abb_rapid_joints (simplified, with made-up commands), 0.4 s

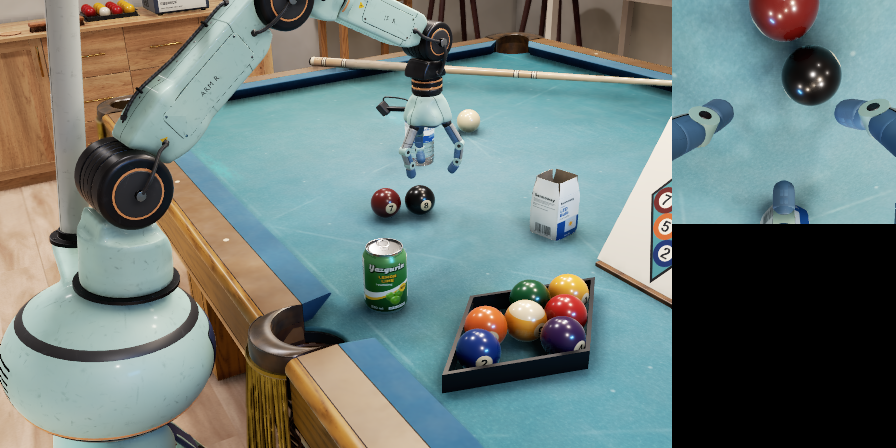R joints -10 36 72 -2 63 -5, 581 102 125, 1 0 -100, 96 27 1, 79, tips 0 -48 147, 41 24 147, -41 24 147. Torso joints 269. Base. Camera -173 -1098 664, 37 83 -42, 90 -43 -6
MoveAbsJ [-10.0,36.4,72.4,-1.9,62.6,-4.7], v10, fine, tool0;
g_MoveTo 79.0;
Set_thumb [0.0,-47.5,146.7];
Set_index [41.1,24.0,146.6];
Set_middle [-41.1,23.7,146.7];
Set_torso [269.0];
Set_base [0.0,0.0,0.0];

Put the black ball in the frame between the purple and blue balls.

MoveAbsJ [-13.2,41.1,71.3,-2.3,59.0,-6.9], v150, fine, tool0;
g_MoveTo 79.4;
Set_index [41.7,24.5,146.7];
Set_middle [-41.9,24.0,146.7];
